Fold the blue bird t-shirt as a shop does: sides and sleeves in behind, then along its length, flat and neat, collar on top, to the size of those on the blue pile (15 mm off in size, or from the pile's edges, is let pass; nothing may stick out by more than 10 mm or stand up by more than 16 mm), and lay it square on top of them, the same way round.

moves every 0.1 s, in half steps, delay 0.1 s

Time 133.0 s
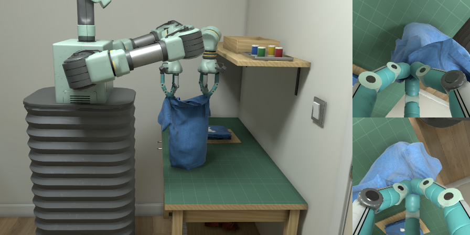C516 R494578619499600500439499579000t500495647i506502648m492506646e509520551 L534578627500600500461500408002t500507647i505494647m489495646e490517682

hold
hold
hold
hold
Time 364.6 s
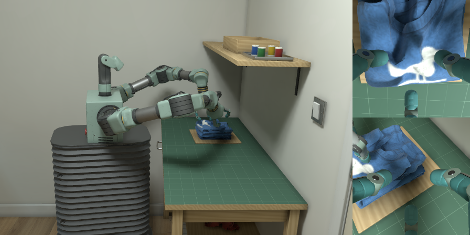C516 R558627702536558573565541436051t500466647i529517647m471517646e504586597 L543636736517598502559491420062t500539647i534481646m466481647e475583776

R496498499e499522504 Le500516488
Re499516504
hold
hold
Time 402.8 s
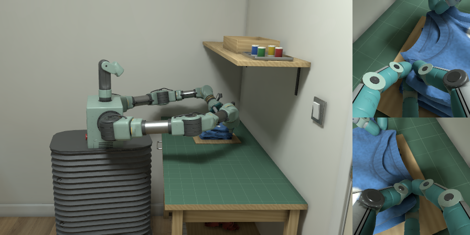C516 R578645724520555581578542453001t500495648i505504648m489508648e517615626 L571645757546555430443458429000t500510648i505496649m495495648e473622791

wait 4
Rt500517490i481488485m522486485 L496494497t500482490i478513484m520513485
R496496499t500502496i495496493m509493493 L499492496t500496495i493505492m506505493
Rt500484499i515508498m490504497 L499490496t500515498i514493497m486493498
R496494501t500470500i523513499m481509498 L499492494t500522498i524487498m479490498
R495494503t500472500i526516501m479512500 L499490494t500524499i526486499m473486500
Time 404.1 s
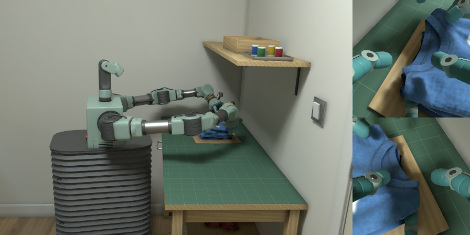C516 R578644725519555581578542453055t500464647i530518647m470517647e517614627 L572643756546555430443458429054t500535646i530483646m470483646e475620789

R500490498 L498490500
R501490492 L499490504
R503490490 L499490506500498500500
R504492486 L501490508500496500500
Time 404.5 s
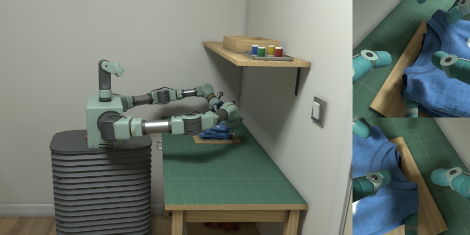C516 R579643725520555581578542453054t500465647i530517646m470518647e517614627 L572642757547555430444458429054t500535646i530483647m470483646e475619788

R504492484 L501490510
R504492484 L500492512500496498500
R504490482 L500492514500496498500
R504490482 L500492514500496500500
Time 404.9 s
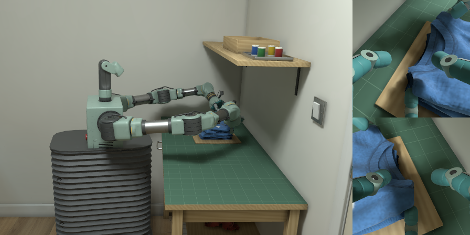C516 R580642723520555581578542453054t500465647i530517646m470518647e516613626 L573641759548554431445458428054t500535646i530483647m470483646e475618788

R504492482 L500492514500496500500
R504492484 L500492512500496500500
R504494484 L498494512
R502496486 L498496512500496500500
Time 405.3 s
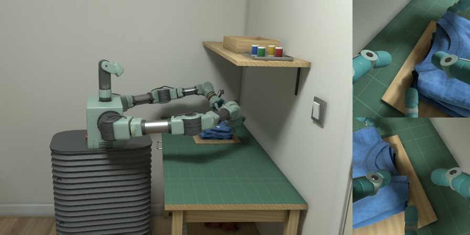C516 R581641720520555581578542453054t500465647i530517646m470518647e516613625 L574640762550554433447458427054t500535646i530483647m470483646e476617787

R502496486 L497496510
L495498505
R501498492 L495498503500498500500
R499498496
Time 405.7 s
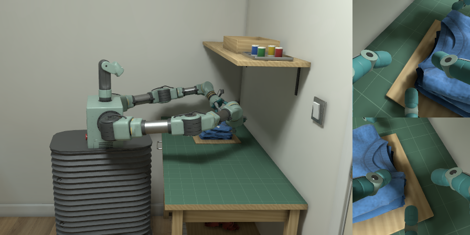C516 R582641718519555581578542453054t500465647i530517646m470518647e516613624 L575640764551554433448458426054t500535646i530483647m470483646e476617787

hold
hold
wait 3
L492496497
hold
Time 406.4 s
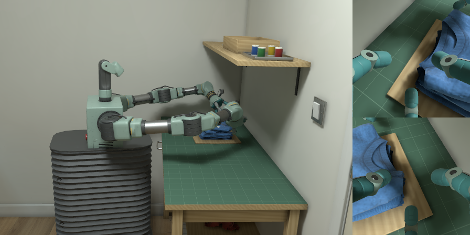C516 R582641718520555581578542453054t500465647i530517646m470518647e516613624 L575640764551554433448458426054t500535646i530483647m470483646e476617787

hold
L493498495
hold
hold
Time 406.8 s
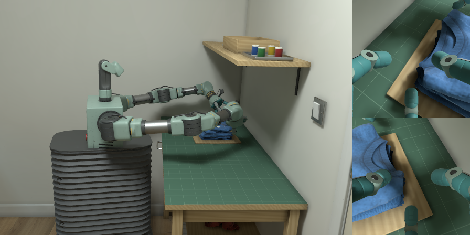C516 R582641718520555581578542453054t500465647i530517646m470518647e516613624 L574640764551554433448458426054t500535646i530483647m470483646e475617788

R496494497t500496500i504502500m496502500 L494494497t500504500i504498500m496497500
R494490497500502500500t500487500i511506500m489506500 L494490497502498500500t500513500i511493500m489493500
R492484497498504500500t500479500i518510500m482510500 L492486497502496502500t500521500i518489500m482489500
R491482495498508502500t500475500i522513500m478513500 L490482499502494502500t500525500i523487500m478487500
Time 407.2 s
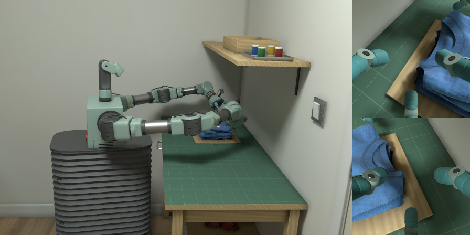C516 R582640718520555581577542452075t500454647i539522647m461523647e516613623 L574639764552555434449458425076t500547647i539477647m461477647e475617788

R489478494498510502500t500476500i524514500m476514500 L488480500502494502500t500525500i524486499m476486500
R489476494497512504500t500481500 L486476500503492505500i517490499
R488468496495512503500 L486474498503490505500t500511500
R486468496493514505500 L486470498503490506500
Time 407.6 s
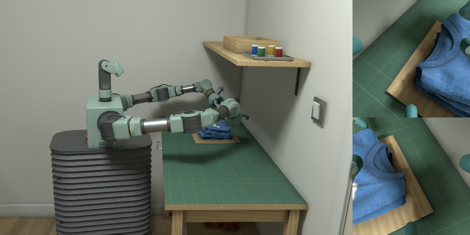C516 R581636717524557579573542447128t500428647i562536647m438536647e515608621 L573636764553557437453458422127t500572647i562464647m438464647e472615792

R487464494494516503500 L486470500503490506500
R484466496494516503500 L484468498503490506500t500499500
R485468494495516505500 L484472498503488506500t500499500
R482470496495516505500e489456505 L484472496503488506500
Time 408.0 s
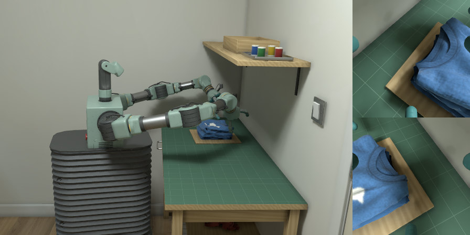C516 R579631716530560574567542439130t500426647i563536647m437536647e514601620 L571631765555560442460458419130t500573647i563463646m437463647e470611794

R482472496495518505500 L484474496503486506500e489474509
R482474498495522507500 L484474496503482508500
R482474498497526510500 L484474496501478508500
R482476500499528510500 L484476496499476510500
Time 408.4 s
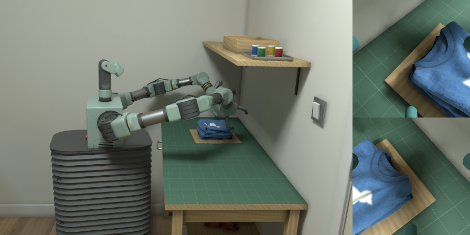C516 R576626716537564567555543429130t500426647i563536647m437536647e511592620 L569627765558564449472457414130t500573647i563463646m437463647e466607797

R482476500499528510500 L484476496499474510500
R482476500499528510500 L482476496499474510500
R482476500499530510500 L483476494499474510500
R480476499498530512500 L483478494498474512500
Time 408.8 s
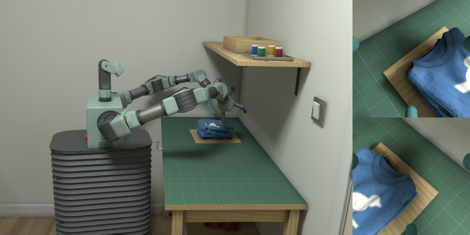C516 R574623716543567561541545421130t500426647i563536647m437536647e508583622 L567624764561567457487455412130t500573647i563463646m437463647e463603799

R480478499498530512500 L483478494498474512500
R480478499498530512500 L483480494498474512500
R480480499499530510500 L483480494499474510500
R482480502499530510500 L483480494499474510500
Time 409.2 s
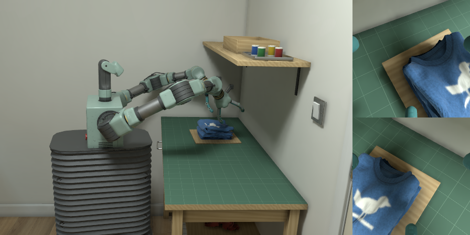C516 R571620715549571551521547414130t500426647i563536647m437536647e504576625 L564620764562571467506454412130t500573647i563463646m437463647e461598799

R480482501499530510500 L481480491499474510500
R480482501499528510500 L481482491499474510500
R480484501497528510500 L481484491499474510500
R480484501499528510500 L483484492499476510500
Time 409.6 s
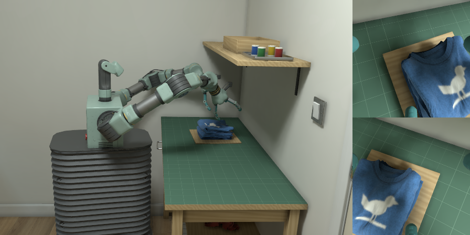C516 R568617716553574541504547412130t500426647i563536647m437536647e500570630 L561618763562574476522454414130t500573647i563463646m437463647e459593799

R482486502499526510500 L483484492499478510500
R482488502499524510500 L485486492499478510500
R484490500499520508500 L487488492499482508500
R486492500499518506500 L489492492499484506500
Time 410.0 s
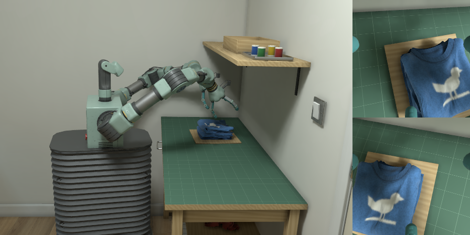C516 R566616716554577534490546412130t500426647i563536647m437536647e497566636 L559616763561577482534454418130t500573647i563463646m437463647e459589797

R490494499499514504500 L491494495499488504500
R492496501499510504500 L491494495499492504500
hold
L497496495500498502500
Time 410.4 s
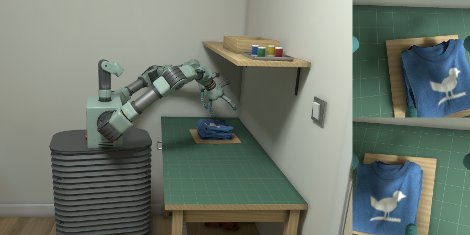C516 R564616716554579530483545413130t500426647i563536647m437536647e495564638 L558616762560579485540455420130t500573647i563463646m437463647e459587796

hold
hold
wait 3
R498496498 L500496500
hold
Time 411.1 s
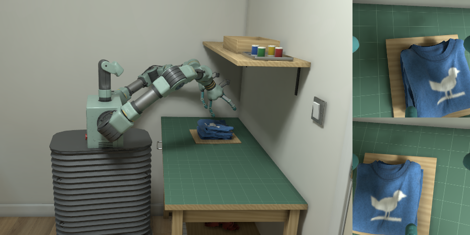C516 R564616716554579530483545413130t500426647i563536647m437536647e495564638 L558616762560579485540455420130t500573647i563463646m437463647e459587796

hold
L498498498
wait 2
R496498497t500509500i493496500m506496500 Lt500492500i493505500m507504500
R494500497500498502500t500513500i490494500m509495500 L496498497500502500500t500488500i489506500m510506500
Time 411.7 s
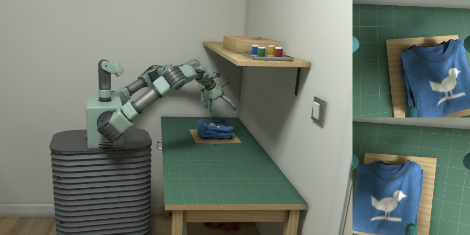C516 R564616716554579530483545413130t500427647i563536647m437536647e495564638 L558616762560579485540455420129t500573647i563463646m437463647e459587796

Ri490495500m509495500 L494500497500504502500i489506500m510506500
R492500497499496504500t500507500i490495500m509495500 L492502497499506504500t500493500i489506500m510506500
R492502497499494504500t500504500i490494500m509495500 L492502497499506506500t500496500i489506500m510506500
R490502497501492506500t500504500i490494500m509495500 L491502495499506506500t500496500i489506500m510506500
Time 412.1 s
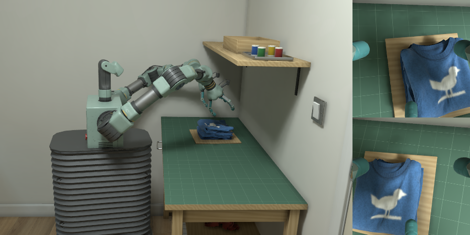C516 R563616716552580531484544412101t500440647i549529647m449529647e496565638 L557616762558580483539455419099t500560647i548472646m451472647e459587796

R490504497501492506500t500506500i490494500m510495500 L491502495499508506500t500494500i490506500m510506500
R488506496501490508500t500507500i490494500m510494500 L489504494499508506500t500492500i490506500m510506500
R488508496499490508500t500508500i490494500m510494500 L489506494497510508500t500491500i490506500m510506500
R486508498499490510500t500508500i490494500m510494500 L487508494497510508500t500491500i490506500m510506500
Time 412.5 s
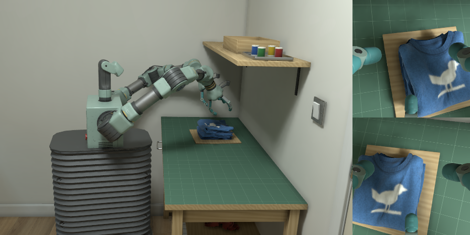C516 R562617716547582533486544411081t500447647i539522647m459524647e497566636 L556617762554582481537456418078t500553647i538478647m461478647e459588796

R488508496499490508500t500508500i489494500m511494500 L487508494497512510500t500489500i490506500m511506500
R486508498501488508500t500511500i489494500m511494500 L485508492499512510500t500488500i490506500m511506500
R486510496501488508500t500512500i490494500m511493500 L485508492499512510500t500488500i491505500m510506500
R486510498501488510500t500513500i495497500m505497500 L487510490499512508500t500488500i496503500m505503500
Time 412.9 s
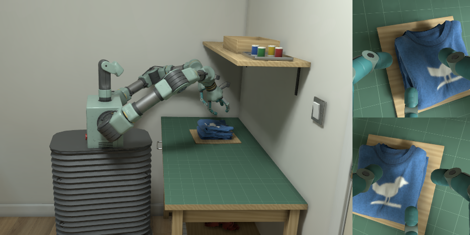C516 R560619716541584536490543410055t500458647i527516647m471517647e499568634 L554619761548584476534457417051t500540647i526485647m473484647e460588795

R486512498501488510500t500513500i496498500m505497500 L487510490499512508500t500487500i497502500m504502500
R486510500501488510500t500502499i497498499m504498499 L487510492499510508500t500497499i496503499m505503498
R486510498499488510500t500505497i491495496m511494496 L487510490499510510500t500494498i489506496m511506496
R486510498499490510500t500502499i498499499m502499499 L487512490497510510500t500498499i498501499m502501499
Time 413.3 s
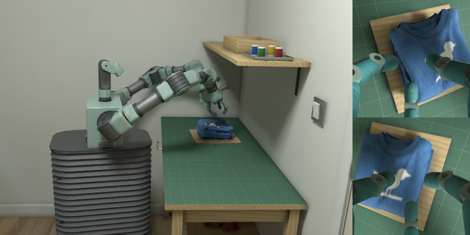C516 R557622716532586539494543410036t500469646i520512646m479512646e501571634 L551622759542586472530457415032t500529646i519489646m481489645e461589795

R488512498499490510500t500509498i493496497m507496497 L487512490497512510500t500492498i495503498m505503498
R488512498501490508500t500512497i489494495m510494495 L487512490497512510500t500500501i505497502m494497502
R488512500501488508500t500514495i485491492m515491492 L487512488499512510500t500500501i501500500m499500500
R486512500501488508500t500496502i506503503m495503503 L487512488499512508500i505497502m495497502
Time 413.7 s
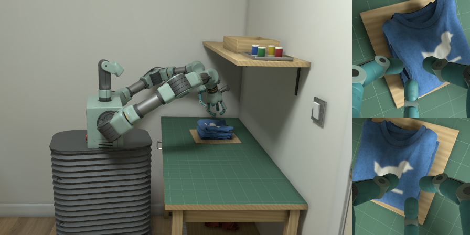C516 R556624717526588540497542409016t500480643i512507642m488507642e502573633 L550624758535588468527457414028t500524645i518490645m482490645e463590794

R486514500501488510500t500493504i513507506m488507506 L487512488499512508500
R486514500501490510500 L487512490499510508500
R488514500499490510500m493504502 L487514488499510510500
R488516502499490508500 L487514488499510510500
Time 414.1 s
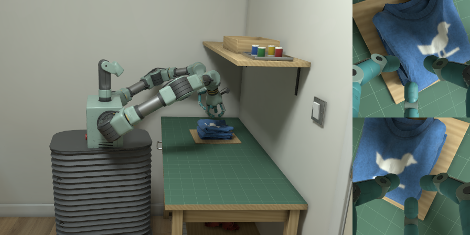C516 R554627717518589542500542409032t500475646i520512646m480512647e504576633 L548627756529589465523458412033t500525646i521488646m479488646e464591793

R487514504499488508500 L488516486499510510500
R485516506501490508500 L488516486497510508500
R485516506501490508500 L488516484497510508500
R485518506501490508500 L488516484497510508500
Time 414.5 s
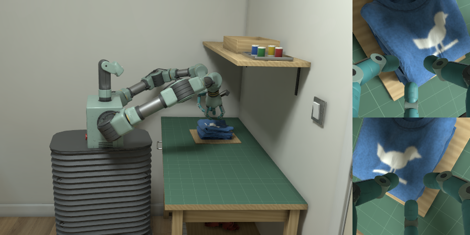C516 R551630718511590542504542409034t500475647i522512647m478513647e505578634 L546630754521590462520458412034t500525646i521488646m479488646e466592792

R487518508499488508500 L488518482499512508500
R487518508499490508500 L488518482499512508500
R489518509499490508500 L488518482499510508500
R489516509501492508500 L488518484499508508500
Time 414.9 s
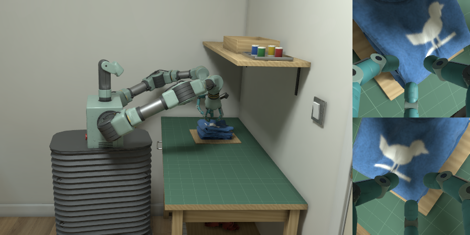C516 R549633720504591542508542409034t500475647i522512647m478513647e507581637 L544633751514590460516458411034t500525646i521488646m479488646e468593790

R489516509501492508500 L490516486499508506500
R489514507501492506500 L492514487499508506500
R491512505499494504500 L494510487499506504500
R494508503499494504500 L493508489499506504500
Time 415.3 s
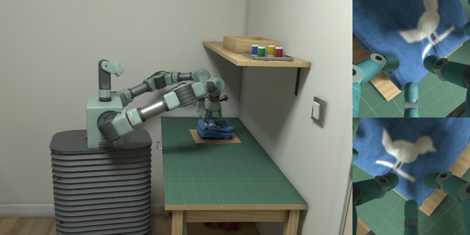C516 R548636721497591542510542410034t500475647i522512647m478513647e508584638 L543636749509591459514458410034t500525646i521488646m479488646e469595789

R494506503 L493506491499504504500
R494504501500496502500 L495504493
L495502493500502502500
R496500499 L497500495
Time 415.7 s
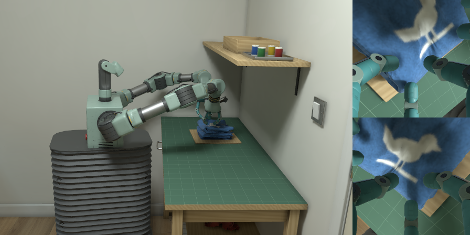C516 R547638722495591542512542410034t500475647i522512647m478513647e508585640 L542638748506591458513458410034t500525646i521488646m479488646e470595788

hold
hold
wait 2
R498502498 L496502497
R498506498 L496506497
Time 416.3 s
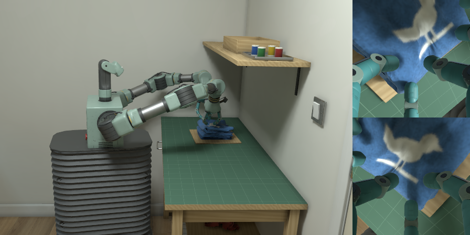C516 R547638722495591542512542410034t500475647i522512647m478513647e508585640 L542638748506591458512458410034t500525646i521488646m479488646e470595788

R496510497 L496510499
R496510497 L498510500
R496510497 L498510498
R498510498 L498508498
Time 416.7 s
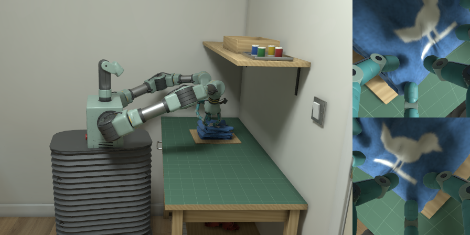C516 R547640722495591542512542410034t500475647i522512647m478513647e509586639 L542640748506591458512458410034t500525646i521488646m479488646e470597789

R498512498 L498510498
R498512498 L498510498
R498512498 L496510497
R498510498 L496510497
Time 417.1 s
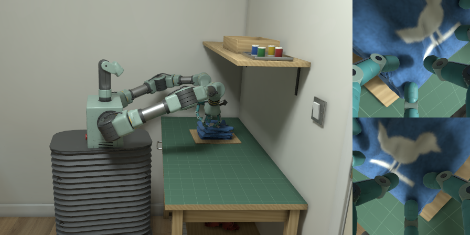C516 R547643722495591542512542410034t500475647i522512647m478513647e509587639 L542643748506591458512458410034t500525646i521488646m479488646e470598789

R498510498 L496510497
R496510497 L498512498
R498510498 L498510498
R498510498 L498510500
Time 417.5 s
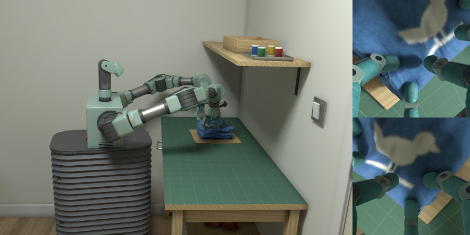C516 R547645722495591542512542410034t500475647i522512647m478513646e510589639 L542645748506591458512458410034t500525646i521488646m479488646e470599790

R498510498 L498510500
R496510497 L498512500
R496512499 L498512498m499500500
R498512500 L496512497
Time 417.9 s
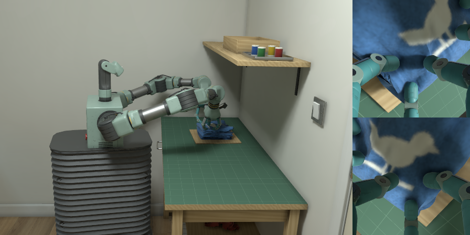C516 R547647722495591542512542410034t500475647i522512647m479512646e510590638 L542647748506591458512458410033t500525646i521488646m479488646e470600790

hold
Lm498499501
hold
Ri500501500m499501501 Lm497498502
hold
Li501498501m497497502
R496502499i501502500 L498504498
R496504499m498501501 L498506498
R498506500i501502501 Lm496497501
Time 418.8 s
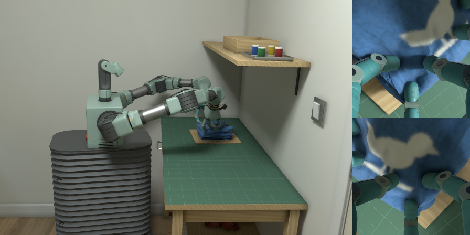C516 R547648722495591542512542410033t500475647i521512646m479512646e511590638 L542648748506591458512458410033t500525646i521488646m479488646e470601790

R498506498m498502502 L496508497
R498506498
hold
Rm497502501 Li501497501m495496502
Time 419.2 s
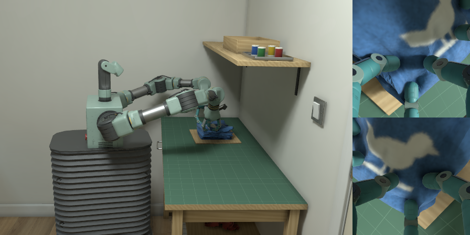C516 R547648722495591542512542410033t500475647i521512646m479511646e511590638 L542648748506591458512458410033t500525646i521488646m479488646e470601790

R498504500i501503501m497503501
Li502497501
Ri502503501m497503501
Rm497503502 Lm494495502
Ri502504501m496504502 Li502496502m494495503
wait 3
Lm494495502
Lm493495502
R498500500m496504502 L498502500
R498492500i502504502 L498494500
R498486500 L496488499
R496480499m496504501 L496484497i503496501
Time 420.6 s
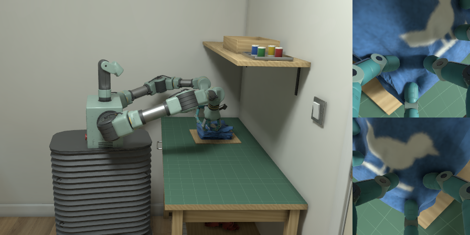C516 R547647722495591542512542410035t500475647i522513647m478513647e511590639 L542647748506591458512458410035t500525646i521487647m477487647e470601790

R496478497e497490510 L496480497
R496476497e495488509 L496476497m498498501
R498476498i500498499m500499500 L496476497i501499500
R498474500i499497499m502497499 L498476498m502501500
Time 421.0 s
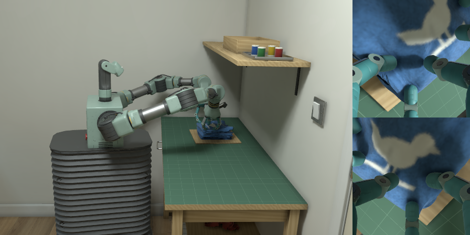C516 R547644722495591542512542410039t500475647i523516648m475516648e509587639 L542644748506591458512458410040t500525646i523484648m473484648e470599790

R498474500m503497499 L498476498i499502499m504503498
R496476499 L498476498i498503499m505504498
R496482497 L496482497
hold
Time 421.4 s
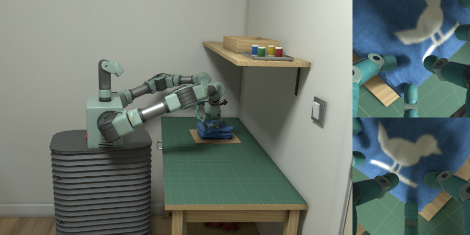C516 R547641722495591542512542410035t500475647i522513647m477513647e509586640 L542641748506591458512458410036t500525646i522486647m477486647e470597789

hold
hold
R501494496500502500500t500498500i502501500m499501500 L500494500500498498500t500503500i503499500m497499500
R501492496t500489500i509505500m491505500 L500490502t500511500i510495500m490494500
R503488494500504498500t500481500i516509500m484509500 L501486506501496496500t500519500i517490500m483490500
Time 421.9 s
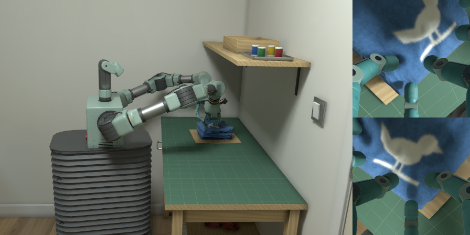C516 R547640722495591542512542410037t500474647i523513647m477513647e508585639 L542640748506591458512458410037t500527646i523487647m477487647e470596789

R503486492501506496500t500476500i521512500m478512500 L501484508501494496500t500525500i522487500m478487500
R503482490501506494500t500474500i524514500m476514500 L503482508501492494500t500526500i524486500m476486500
R506478489501508492500t500473500i525514499m475514499 L503480510501492494500t500526500i525486500m476486500
R508476487501508492500t500478500i521512499m479512499 L504476513503492492500t500520500i520489499m480489499
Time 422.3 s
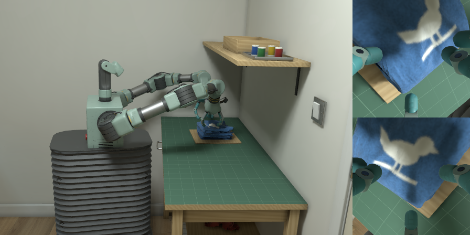C516 R548638721498591542510542410091t500447647i546527648m453527648e508583638 L543638750510591459514458411093t500554647i547473647m453473647e468595790

R508474489501510490500t500479499 L506474513503490492500t500519499m488493499
R507472491501510490500t500480497 L507472509503490490500t500519498
R507470491499512490500t500480496m498501500 L507472507501490490500t500520497
R507470493499512490500t500481495 L509472507501490490500t500520495
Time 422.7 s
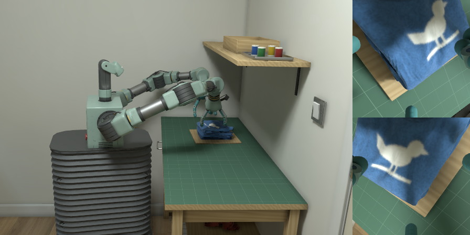C516 R550634718506590543507542410125t500434648i563536647m437536647e506580635 L544633753517590461518458411124t500566648i563464646m438464646e466593792

R507472493499512490500t500482495 L509472507503488490500
R507474495501512490500t500484495 L509474507503488490500t500515495
R506476497501510490500t500487495 L509474505503488490500t500512496
R506476497499510490500 L509476505503488490500t500509497
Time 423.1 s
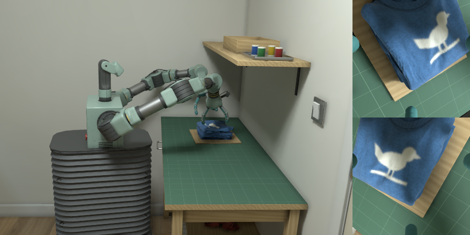C516 R553629717515589542501542409134t500422645i563536647m436537647e504577633 L547629756526589463522458412133t500579645i563464646m437464646e464592793

R506478499500510488500t500492497 L510478503503488490500t500506498
R506478499500512488500t500495499 L509480505503488490500t500504499
R506480501499512490500t500498500 L509480505503488490500t500501500
R508480499499510490500t500501501 L511480506503488490500t500499500
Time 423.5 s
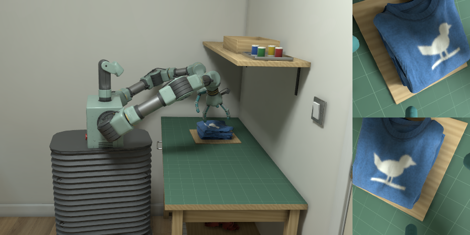C516 R555625716524588540497542409137t500417644i563536647m436537647e502573633 L549625758533588467526457413136t500583644i563464646m437464646e463591794

R508480499499510490500t500503502 L511480508503486490500t500496501
R510480497501512490500t500507503 L511480508503486490500t500493502
R510480497502512488500t500508502 L509480507504488488500t500493502
R510480497501512490500 L507480505504488488500t500494502
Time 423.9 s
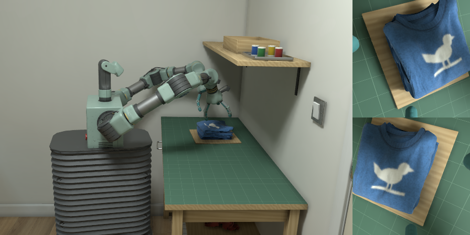C516 R557623716530587539494542410134t500422646i563536647m436537647e501571634 L551623759540587471530457414132t500578645i563464646m437464646e462589795

R510482497499512490500 L509482505501488490500
R508484497499512490500 L509482505501488490500
R508484497500512488500t500501500 L509484505501488490500
R508484497502512488500 L509484505503488490500
